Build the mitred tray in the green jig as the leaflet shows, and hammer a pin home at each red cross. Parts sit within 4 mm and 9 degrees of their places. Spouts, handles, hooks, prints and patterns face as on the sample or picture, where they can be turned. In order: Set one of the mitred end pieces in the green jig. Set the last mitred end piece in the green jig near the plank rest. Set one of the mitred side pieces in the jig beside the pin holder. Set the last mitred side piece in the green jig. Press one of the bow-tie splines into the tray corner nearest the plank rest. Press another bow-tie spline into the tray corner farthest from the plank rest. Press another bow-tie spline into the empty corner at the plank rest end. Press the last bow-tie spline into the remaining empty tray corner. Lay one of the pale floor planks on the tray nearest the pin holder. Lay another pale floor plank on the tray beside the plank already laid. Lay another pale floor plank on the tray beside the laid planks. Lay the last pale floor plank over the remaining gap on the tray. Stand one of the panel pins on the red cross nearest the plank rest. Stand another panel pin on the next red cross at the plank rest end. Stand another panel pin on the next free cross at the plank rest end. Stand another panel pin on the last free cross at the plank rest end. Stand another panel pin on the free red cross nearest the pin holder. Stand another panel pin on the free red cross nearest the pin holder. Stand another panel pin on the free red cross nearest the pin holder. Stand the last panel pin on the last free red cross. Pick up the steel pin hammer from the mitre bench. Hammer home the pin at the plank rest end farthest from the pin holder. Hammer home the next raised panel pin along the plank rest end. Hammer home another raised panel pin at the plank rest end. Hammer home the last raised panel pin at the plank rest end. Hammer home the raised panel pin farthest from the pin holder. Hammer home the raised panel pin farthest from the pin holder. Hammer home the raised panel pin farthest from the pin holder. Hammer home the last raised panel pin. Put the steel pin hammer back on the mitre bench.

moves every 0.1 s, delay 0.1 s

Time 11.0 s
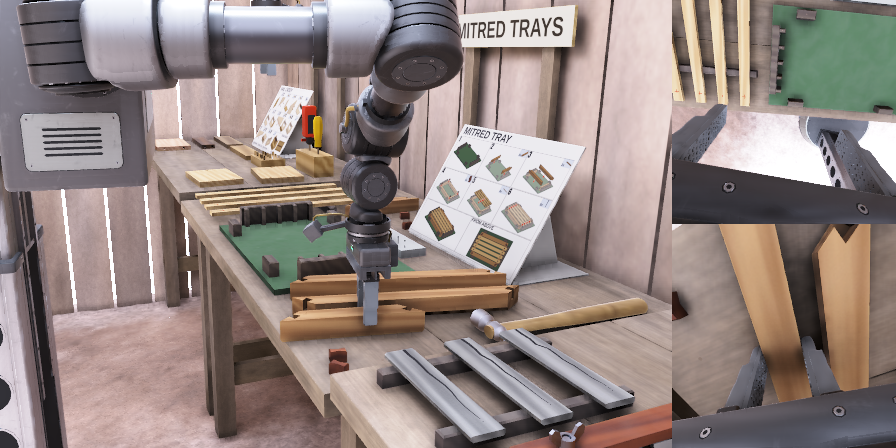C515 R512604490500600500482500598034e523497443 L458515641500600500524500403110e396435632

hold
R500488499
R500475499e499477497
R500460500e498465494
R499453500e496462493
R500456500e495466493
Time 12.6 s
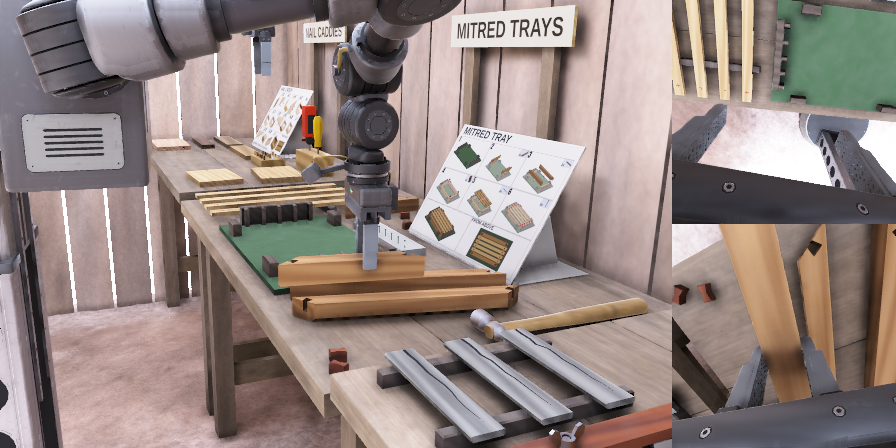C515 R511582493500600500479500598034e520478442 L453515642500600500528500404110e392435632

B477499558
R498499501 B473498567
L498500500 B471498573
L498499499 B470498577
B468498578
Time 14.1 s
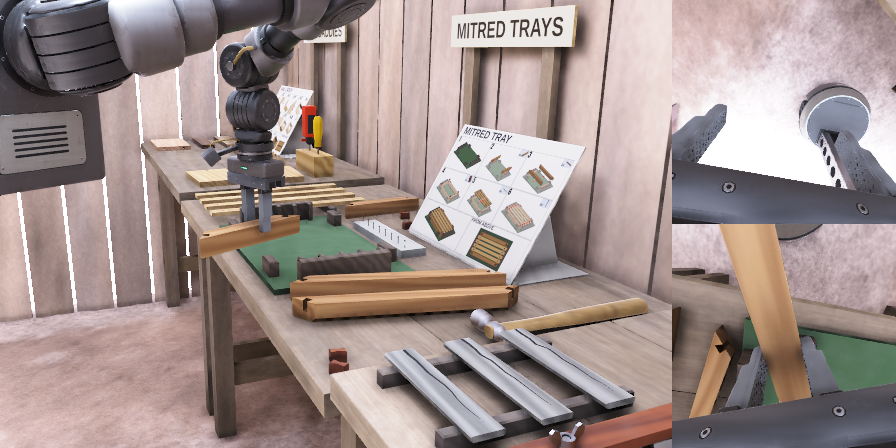C515 R463581541501600500428500569034e499478505 L332515632500600500576500435110e286435589

hold
hold
R501499500500501500500 B500500500
R511500504500504500500
R523502509500508500500
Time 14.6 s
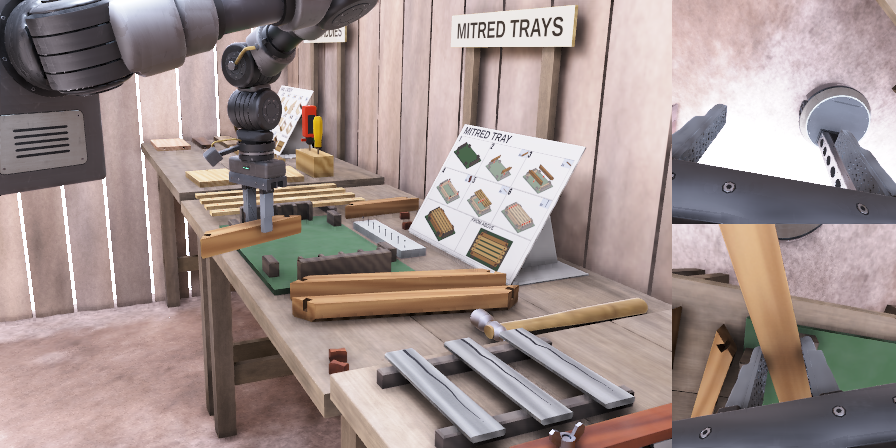C515 R464581541500600500429500570034e500478504 L332515632500600500576500435110e287435589

R536503514500513500500
R545504517500517500500
R549504519500519500500
R548503519500519500500
R538502515500515500500
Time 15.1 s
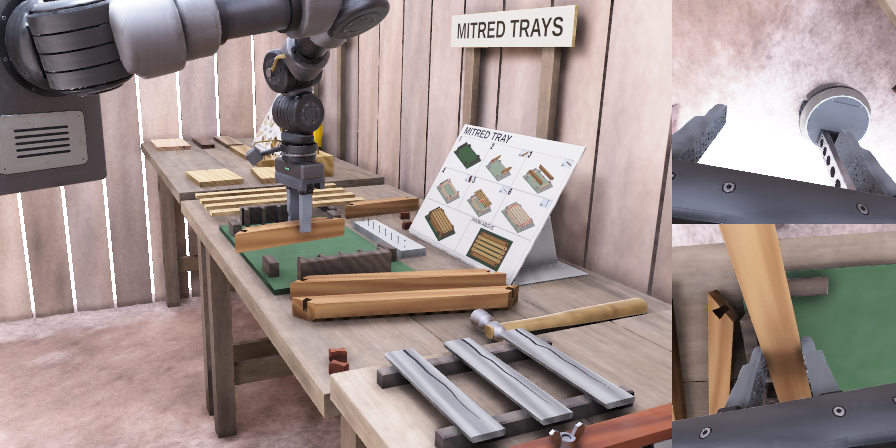C515 R484583549500600500450500587034e504482500 L332515632500600500576500435110e287435589

R526502510500510500500e500503501
R514501506501505500500e498500503
R506499503501502499500e499499501
hold
R500499500500501500500
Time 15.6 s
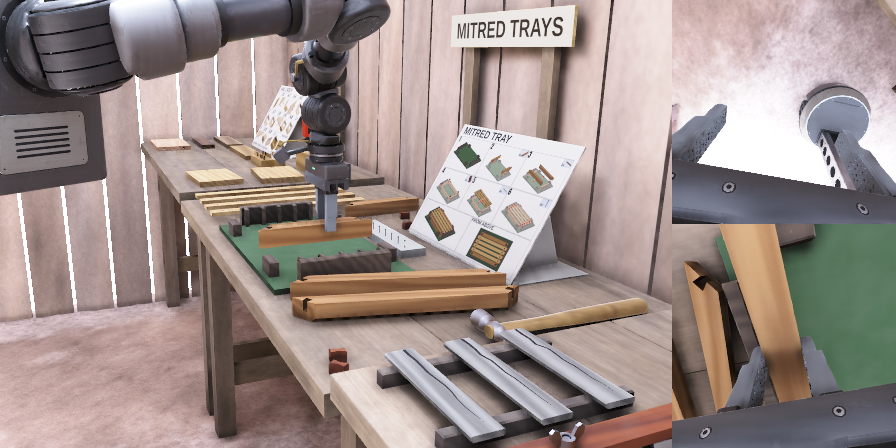C515 R494584553500600500462500592034e504483501 L332515632500600500576500435110e287435589

hold
hold
R507507501
R513516503
R511527503
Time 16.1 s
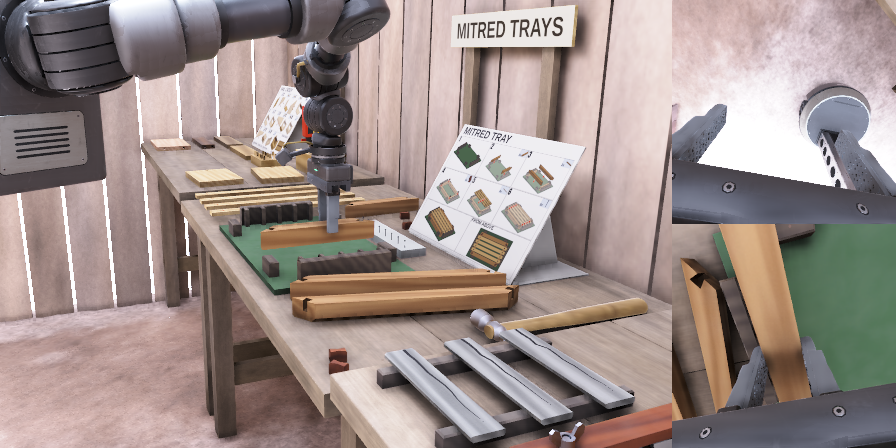C515 R496586554500600500462500593034e504484501 L332515632500600500576500435110e287435589

R504532502
R501530499
R500522498
R500521497500499499500
R500524497
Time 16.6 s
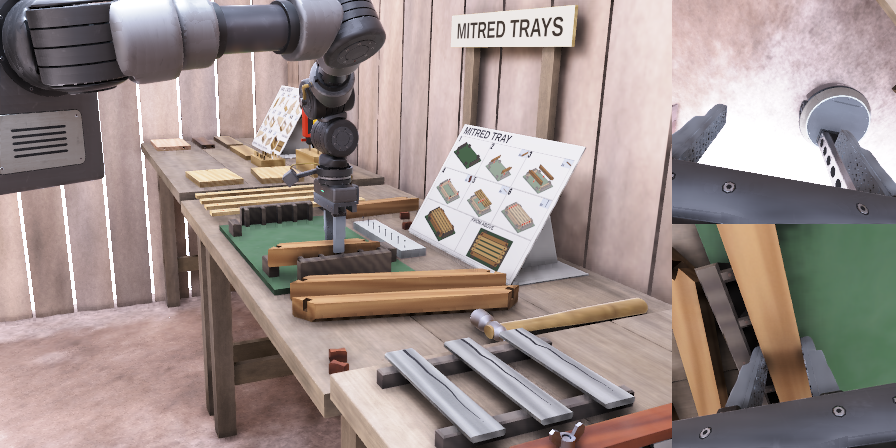C515 R498595555500600500462500593034e503492503 L331515631500600500576500435110e287435589

hold
hold
hold
hold
R500516497
R500508497
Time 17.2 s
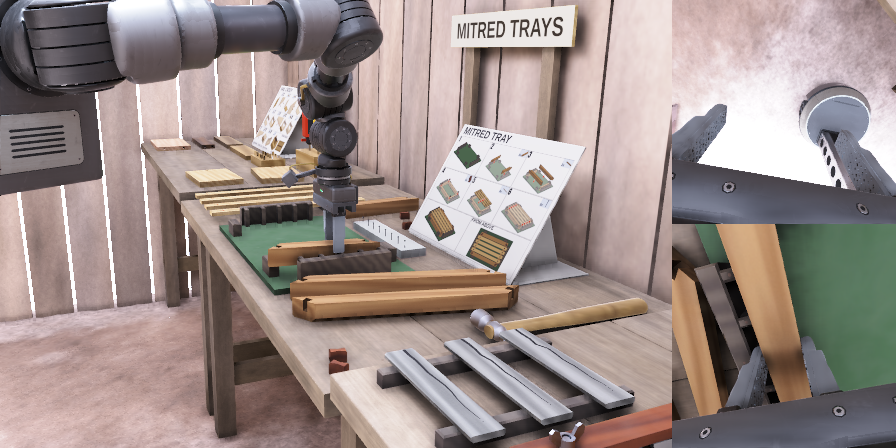C515 R498595555501600500462501593034e503493504 L331515631500600500576500435110e287435589

R500498497
R500488497e503488494
R499478497e500482497
R497473497e500480496
R492478496e499484498
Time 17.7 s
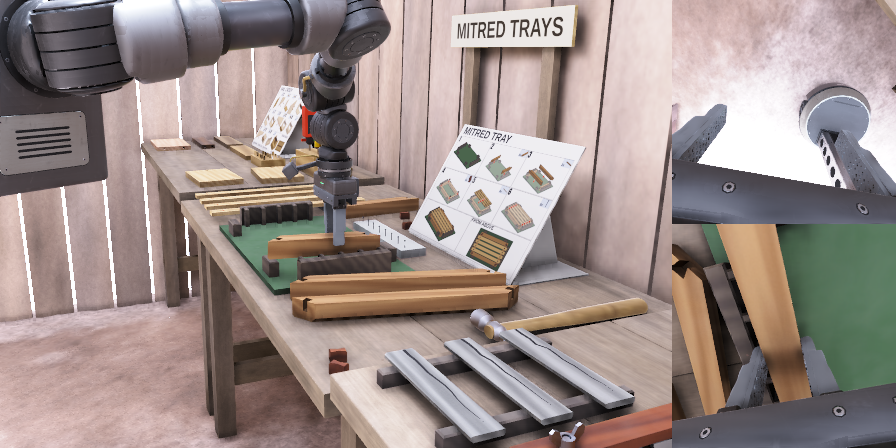C515 R498590554500600500462500593034e504489502 L333515632500600500576500435110e287435589

R490485497500500501500
R491492499
R496496500
hold
hold
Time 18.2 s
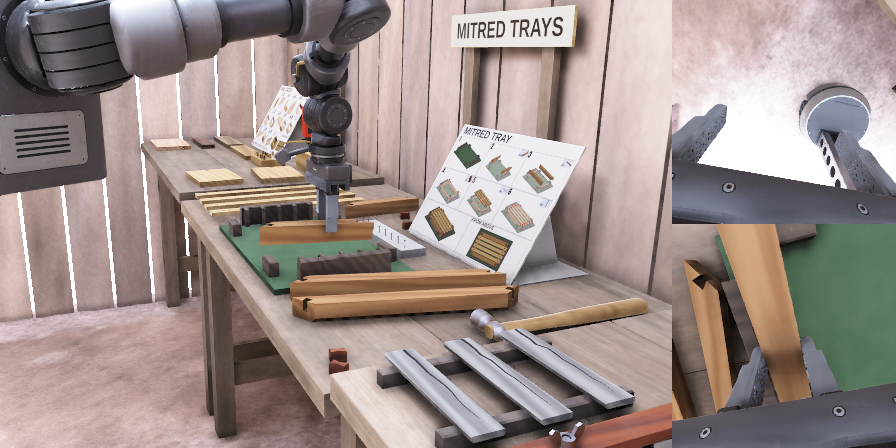C515 R495584553500600500462500592034e504484501 L333515632500600500576500435110e287435589

hold
hold
R511505504500501498500
R520511507501501495500
R518522506
R510530504501500497500
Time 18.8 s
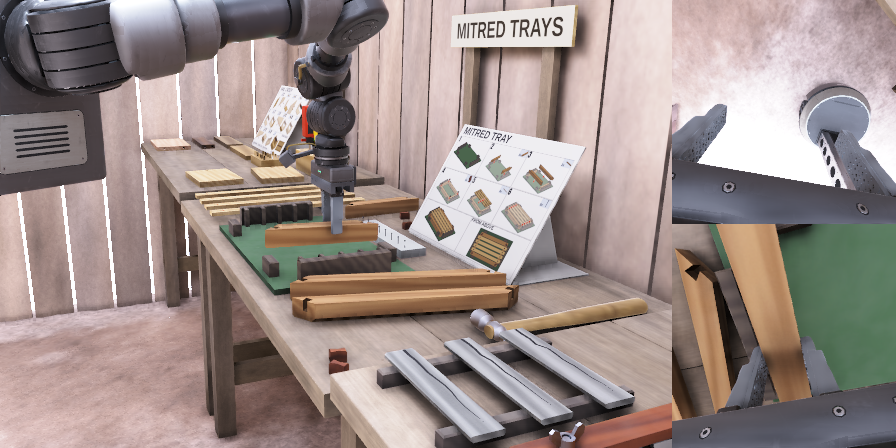C515 R499586555503600500462501593034e503485502 L332515632500600500576500435110e287435589

R504531501501500499500
R502526499
R501520498
R502523497
R502524497
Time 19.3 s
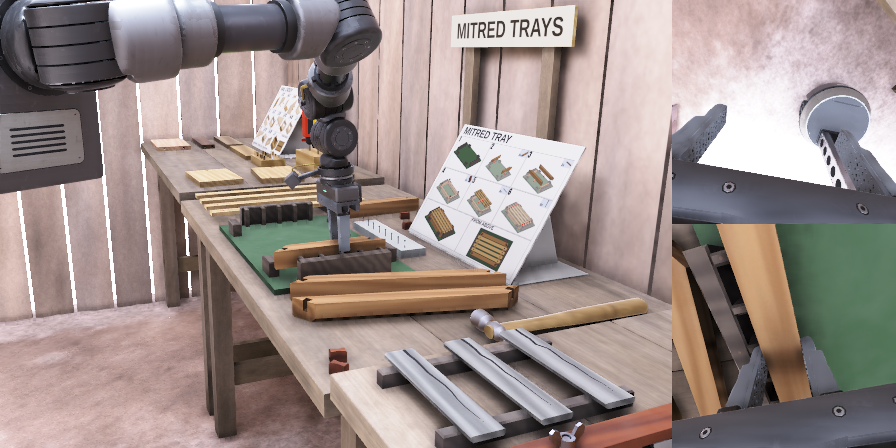C515 R501595556506600501463502593034e502493505 L331515631500600500576500435110e287434589

hold
hold
hold
R502515497
R502506497
